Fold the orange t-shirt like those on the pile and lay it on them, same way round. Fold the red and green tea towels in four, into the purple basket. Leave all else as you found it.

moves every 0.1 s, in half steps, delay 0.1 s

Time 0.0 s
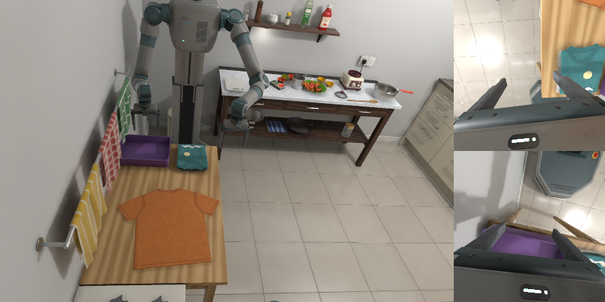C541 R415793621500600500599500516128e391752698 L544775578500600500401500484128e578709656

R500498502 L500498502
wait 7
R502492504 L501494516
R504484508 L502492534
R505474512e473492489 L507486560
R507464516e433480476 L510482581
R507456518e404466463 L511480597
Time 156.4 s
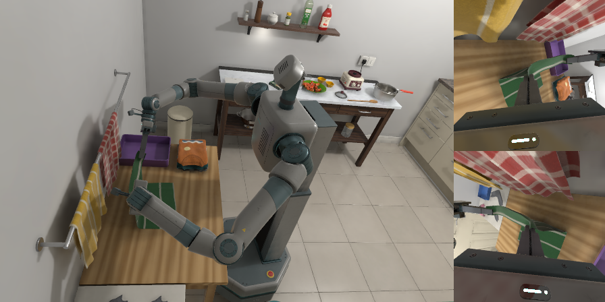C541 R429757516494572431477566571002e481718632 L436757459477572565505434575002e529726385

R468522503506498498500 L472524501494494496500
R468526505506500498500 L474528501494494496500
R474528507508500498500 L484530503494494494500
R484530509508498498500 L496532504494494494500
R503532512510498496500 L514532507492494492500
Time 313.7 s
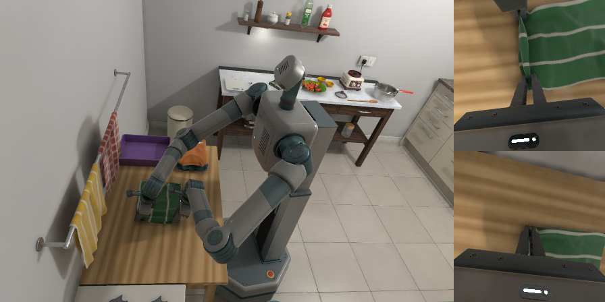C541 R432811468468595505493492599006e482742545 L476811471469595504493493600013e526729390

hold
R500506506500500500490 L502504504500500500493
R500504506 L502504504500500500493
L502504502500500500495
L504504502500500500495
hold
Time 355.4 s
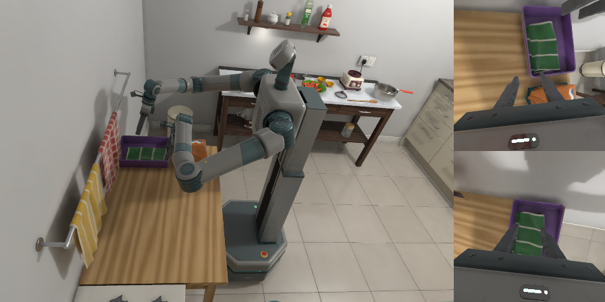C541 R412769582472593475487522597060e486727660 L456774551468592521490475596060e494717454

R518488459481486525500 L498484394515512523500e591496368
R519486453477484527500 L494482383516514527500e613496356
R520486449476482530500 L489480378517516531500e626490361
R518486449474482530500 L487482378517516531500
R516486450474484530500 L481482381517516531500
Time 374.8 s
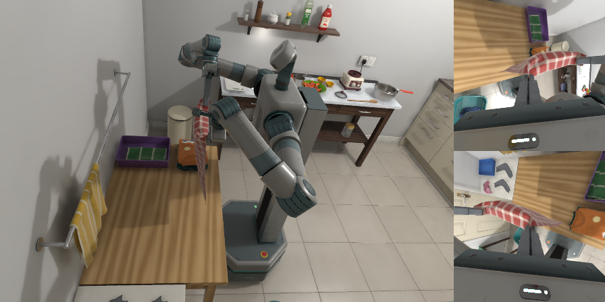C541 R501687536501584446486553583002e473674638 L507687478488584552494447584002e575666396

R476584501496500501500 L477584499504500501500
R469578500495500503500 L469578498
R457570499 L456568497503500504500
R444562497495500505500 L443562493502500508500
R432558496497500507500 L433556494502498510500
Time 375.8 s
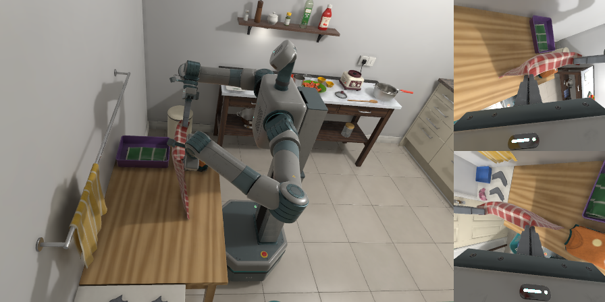C541 R477717534496581442482557580002e475702647 L484717475482581556498443582002e570673396

R423548494498500511500 L425550491498500511500
R425550493498500511500 L425550493498498511500
R425550495498502511500 L427552493498498511500
R427554495498502511500 L427552493498498511500e446492515
R427554495498502511500 L429554492498498509500
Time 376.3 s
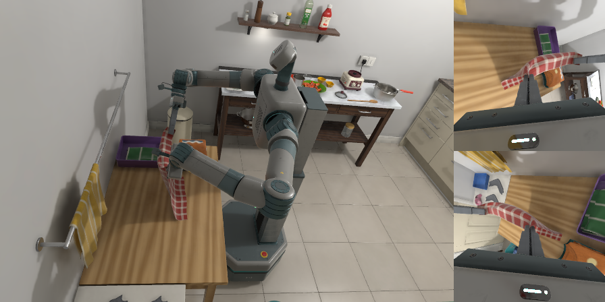C541 R461728532490580441478556580002e477710648 L468728473477580555502444583002e561672397

R429554494 L429552492498498509500
R431554494500500508500 L431554492498498509500
R436552495500500508500 L433552494498500509500
R444548495500500508500 L441548494498500509500
R452540496497502507500 L452540496
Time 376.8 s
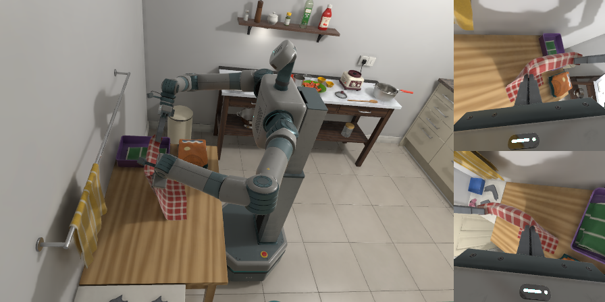C541 R446740530486579441475555580002e478717647 L453740472472579555505445583002e550672401

R465530497499502506500 L465530497499498506500
R475520499 L475520499
R486510501 L486510501
hold
R498498502
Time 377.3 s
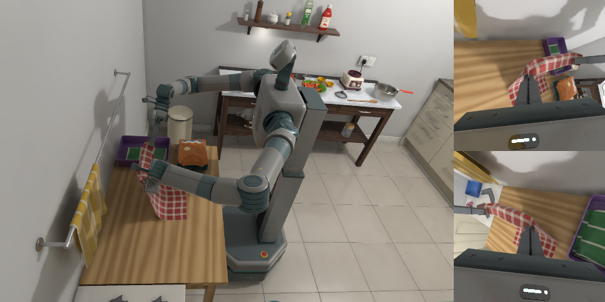C541 R439746529483579441474554580002e479720645 L446747471470578554507445583002e544675403

hold
hold
hold
hold
hold
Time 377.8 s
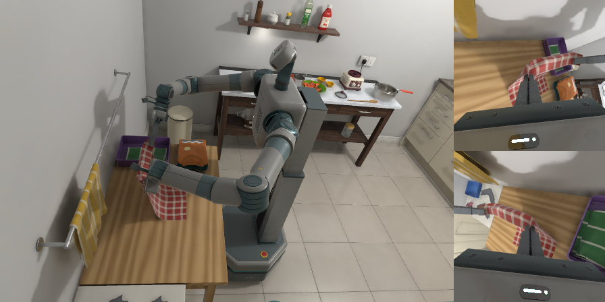C541 R439746529483579441474555580002e479720645 L446747471469578554507445583002e544675403

hold
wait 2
R496498503498504500500 L496498499500496500500
R488498501498508500500 L487498499500492500500e487492507
R473500499498514500500 L475500497500486502500e482488510
R463502500498520500500 L462500496500480502500e480490510
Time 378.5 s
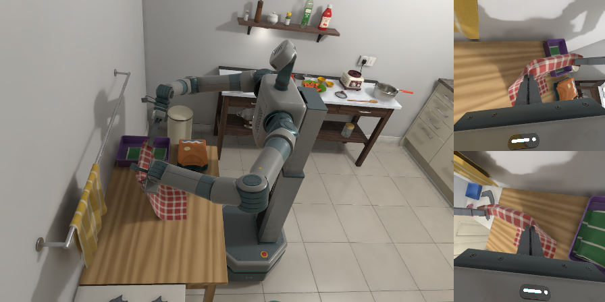C541 R438746529482578440476555580002e479720645 L445747471468578554505445583002e544674403

R455504499498524502500 L456504493500476502500e478496511
R453508498498526502500 L451506492500474502500e472494514
R453514498499522504500 L451514490501478504500e470498514
R451520498499518504500 L451520490499484504500
R449530501499512506500 L451532490497488507500
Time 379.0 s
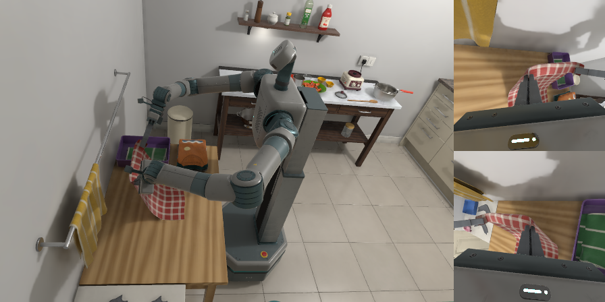C541 R428748527472577443488556582002e478721642 L435749469459577549493444582002e539673405

R447542501502510508500 L449540490495490507500
R449550501502508510500 L451548490496492509500
R451552500502508510500 L453550489495494507500
R453552500502506508500 L455552489495494507500
R455552501504506507500 L457552491495494507500
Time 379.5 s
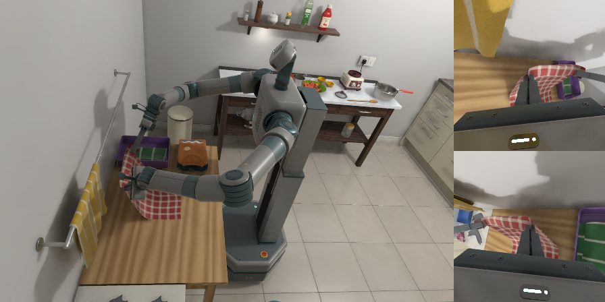C541 R416759526464575445490555583002e479725637 L423759467453576545491445583002e530678410

R457554501504506507500 L460552492495494507500e458524525
R462552502 L462550494495494507500e460524525
R468544503501504506500 L468542492495494505500
R477532505501504504500 L478532494
R489520504 L489518496
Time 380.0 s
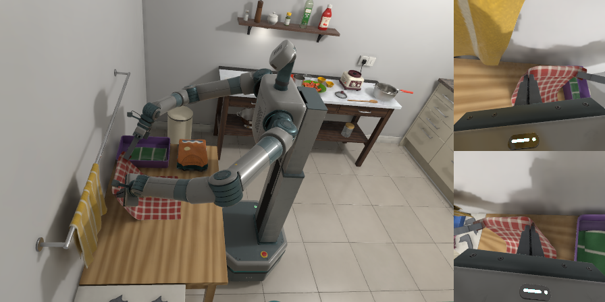C541 R408768525460575447489554583002e480729633 L415769467449575542491446584002e524682413

L497508496
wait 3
R500498508
hold
R502500508 L504498497
R506504509 L510502500
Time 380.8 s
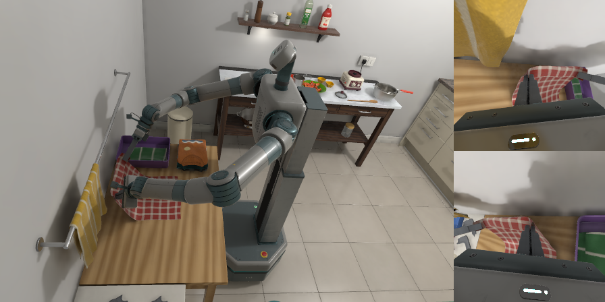C541 R407770525459574447489554583002e480730632 L414771466448575542491447584002e523683414

R512508510504500499500 L516506501500498500500
R521516512504500497500 L526514505502498498500
R529522512505500497500 L534522505503500495500
R540532514505500495500 L543530509503500495500
R546536517507498494500 L551536512505502495500
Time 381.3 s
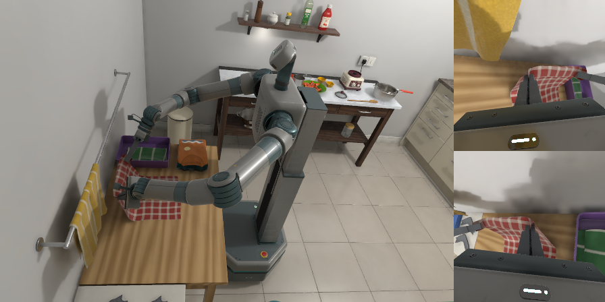C541 R410773526461576448490553584002e481732634 L418774468450575543490446583002e525685413

R551540518507498492500 L556538513505502493500
R553540519507498492500 L560538514507504492500
R553540519509498492500 L560538514507504492500
R555540519509496492500 L560538514507504494500e520526488
R555540517509496492500 L560538514507504494500
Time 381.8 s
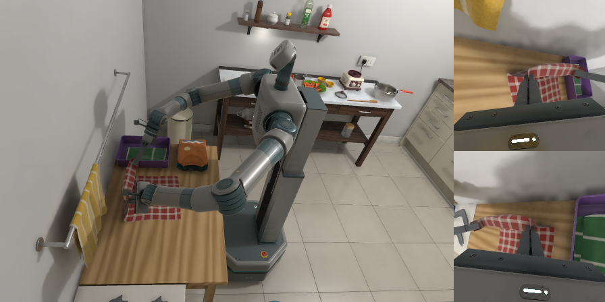C541 R419781528465579450491550586002e483735637 L428781470454575547490443581002e529689410

R555540519509496492500 L562538514507504494500
R555538519507496492500 L562536514507504492500
R555538519507496492500 L562536514507504492500
R557538519507496492500 L560536514505504495500
R557538519507496492500 L560536514507504494500
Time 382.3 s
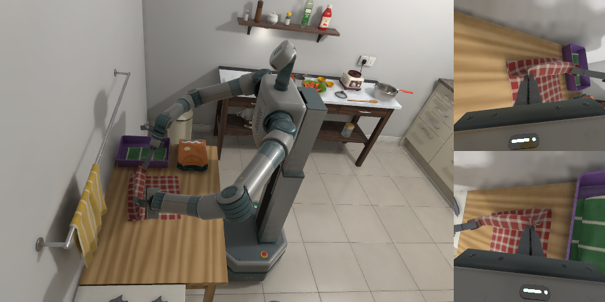C541 R431789531471583453490546588002e486739640 L440789473459574553490439579002e534694407

R557536519507496492500 L561536516507506494500
R555536519507498492500 L563536515507506494500
R557538519507498492500 L563534515505506495500e517522494
R559536518507498494500 L565534517505504495500
R559532518507496494500 L565530517505504495500
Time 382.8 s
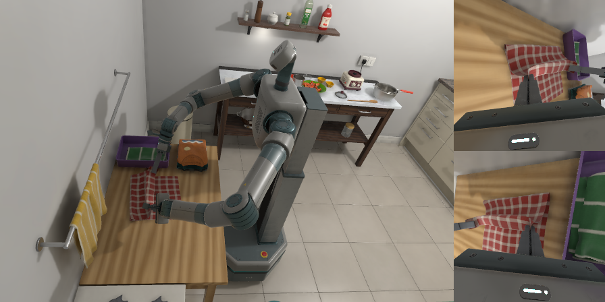C541 R443798534477587456490542590002e489743644 L453798477464573558491435576002e540700405

R561528518507496492500 L566528515505504495500
R563524515507496492500 L568522514507506494500
R563520515507496492500 L568518514507506492500
R564516515507496492500 L570516514507506492500
R562512514507498492500 L568512514507506494500
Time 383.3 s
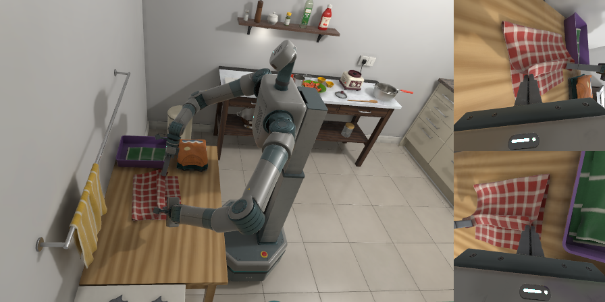C541 R454804537481590459490539591002e492746646 L465804479469572562491433573002e545704403

R558512512507498492500 L564510513505506495500
R549508510507498492500 L553508509505506495500e517506494
R539506508 L540506508
R528504506503498495500 L530504506504504497500
L519502504502502498500
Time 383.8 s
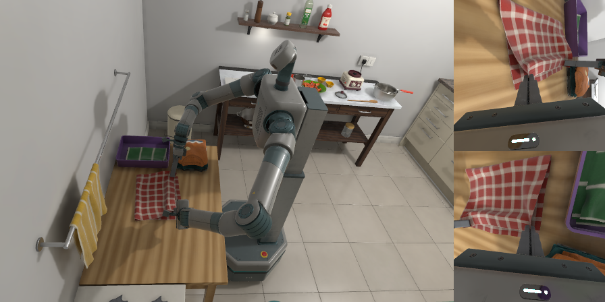C541 R466806539487592463490536593002e493747647 L477806481474570566491430571002e551705401

hold
hold
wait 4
L500496500
R500498502
hold
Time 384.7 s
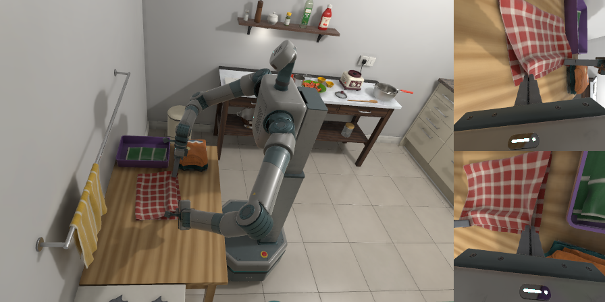C541 R467807539488592464490535593002e493748647 L479807482476570567491430570002e551706401

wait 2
R506498501502500500500 L507500503
R511500502504500497500 L511500504500502498500
R515500501504498497500 L515502503
R516500501504498497500 L515500503502504498500
R516500501504498497500 L517500503502504498500
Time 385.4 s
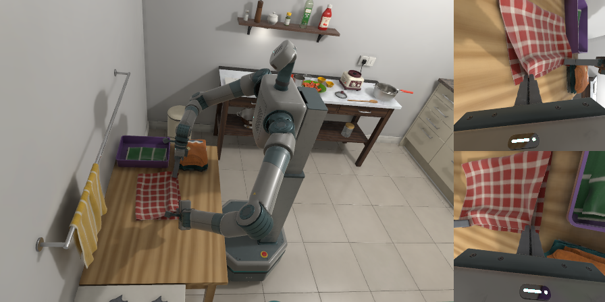C541 R469807539490593465490534593002e493747646 L481807482477570567491430571002e552706401

R517502503504498497500 L515500505502504498500
hold
R507500503
R504498501502500500500
R502498502 L502498502
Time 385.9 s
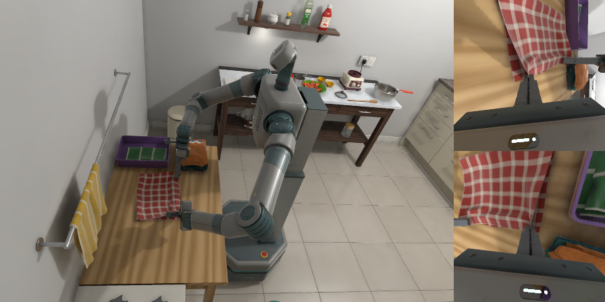C541 R471808539491594466489533594002e493748645 L483808482479570568492429570002e552706401

hold
hold
R502498502500500500522 L502496502500500500533
hold
hold
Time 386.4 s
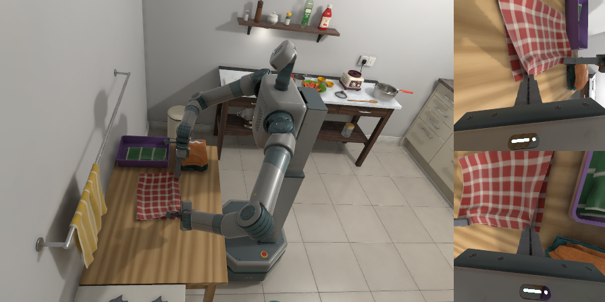C541 R471808539492594467489532594010e492747645 L483808482479570568492429570006e552706400

hold
R501498504 L503500495
R499498506502500502500 L504500481
R498498511506500501500 L505496466
R499498515511500502500 L509490455
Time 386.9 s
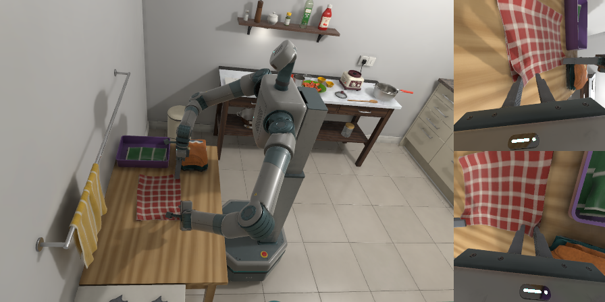C541 R471808539491594468489531594024e492747645 L483807480479570568492429570035e554706400

R500498518517500503500 L509478453494500499500
R498496519519500502500 L506462460482498500500
R495486517521500504500 L503448475472496502500e506438491
R493474514517500505500 L501440484466494503500e507440492
R491460508516500507500 L498442498468496503500e499452496
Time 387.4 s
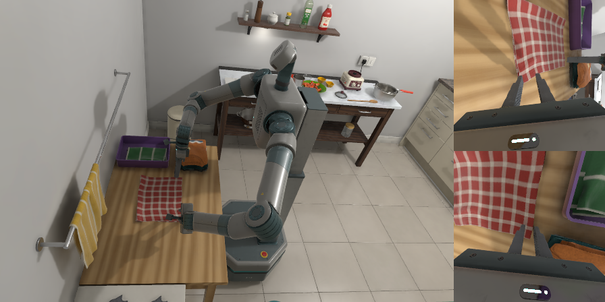C541 R470807542490597478489521597024e489744641 L484802472479575562491435576035e558700398

R487444505514502507500 L495448513470496502500e492470500
R484442499512502508500 L489456537470496502500
R475448499508502507500 L486460562472496504500
R467460497504500507500 L483462583472496504500
R456466497502500508500 L480466600472496504500
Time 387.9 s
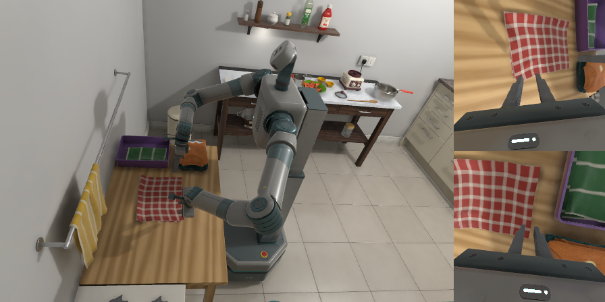C541 R467797543485598488489511599024e484737636 L483792476476587543490454588035e555692398

R448470497502500508500 L479470607472496504500
R440472494502500508500 L479478607475496505500
R435476493502500508500 L481486602477496505500
R432478490502500508500 L483494595478498505500e369506587
R432482490500502508500 L485498593480498502500
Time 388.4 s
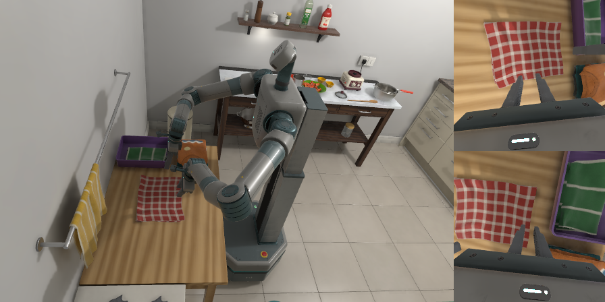C541 R455791542480597489488508599024e481732633 L478787497472593524489472595035e530693409

R435488491500502508500 L486502589482500502500
R437492493500502508500 L486506591482500502500
R441498490502500508500 L486510589482500502500
R444504487502500508500 L486514591484500501500e404512618
R446512487 L488518590484500501500
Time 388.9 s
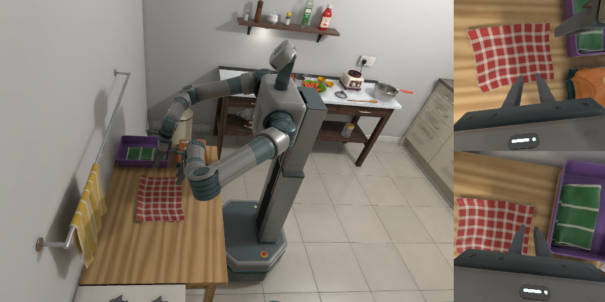C541 R441789539475596490489507599024e479728628 L474788517471595511489485598035e505695430

R448514486501500506500 L488520586484500503500
R454516487501500506500 L490522578486500503500
R463514489499500506500 L491520563488500502500
R472512492 L493516546492500502500
R482508494499500504500 L496510531494500501500
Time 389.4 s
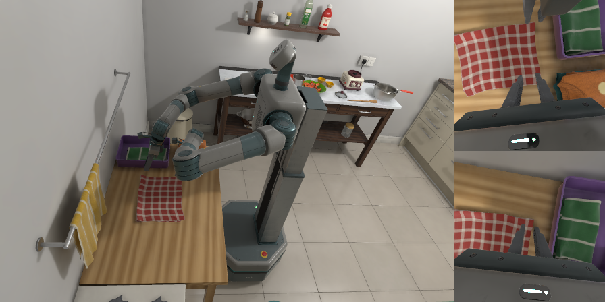C541 R430793536471595491488505599024e478727622 L471792534470595500488496599035e490699454

hold
hold
hold
hold
hold
hold
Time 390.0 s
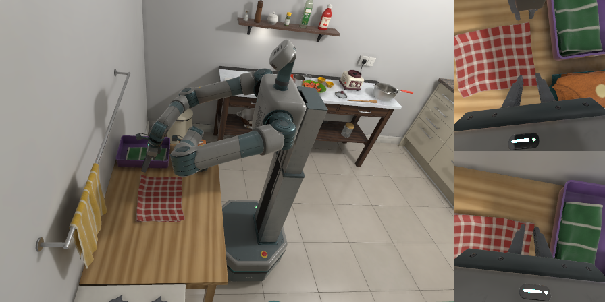C541 R427794535470595491488506599024e478727621 L471794538469595498488498599035e487701460

L502500500
R502498502
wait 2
R504508499502500500528 L500508502498500500517
R505518497 L501518504
R505532495 L499532506496500499500e494516520
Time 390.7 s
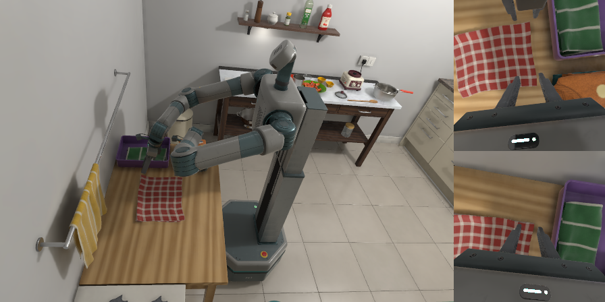C541 R428795535470595492488505599052e478727621 L471795538469595498488499599052e488701460

R505538495502502500500 L499538506494500499500
R505542495504502501500 L499542504
R503542495 L496542503494502499500
R500542498 L494542499
R496540499 L492542500
